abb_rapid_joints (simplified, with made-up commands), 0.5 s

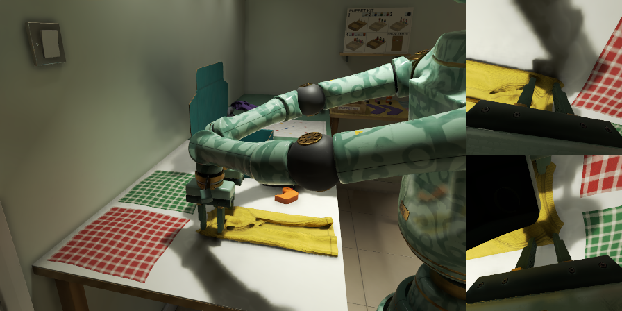R joints 83 7 -90 51 106 -95 -14, 599 -75 810, 0 -2 -100, 100 -4 0, 34. L joints 80 -1 -82 41 -137 97 99, 602 38 808, -1 -1 -100, 100 -5 -1, 34. Torso joints 290. Base. Camera 410 692 1266, 19 -91 -37, -98 -20 0
T_ROB_R: MoveAbsJ [83.1,6.9,-89.8,50.9,106.1,-94.6,-14.1], v10, fine, tool0;
T_ROB_R: g_MoveTo 33.6;
T_ROB_L: MoveAbsJ [80.5,-0.7,-82.4,41.1,-137.2,97.0,99.5], v10, fine, tool0;
T_ROB_L: g_MoveTo 34.2;
Set_torso [289.8];
Set_base [0.0,0.0,0.0];

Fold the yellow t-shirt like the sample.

T_ROB_R: MoveAbsJ [82.5,6.6,-89.8,50.3,105.4,-93.8,-14.6], v10, fine, tool0;
T_ROB_L: MoveAbsJ [80.0,-1.6,-82.3,39.3,-137.2,96.0,99.0], v20, fine, tool0;
Set_base [-0.2,0.2,0.0];
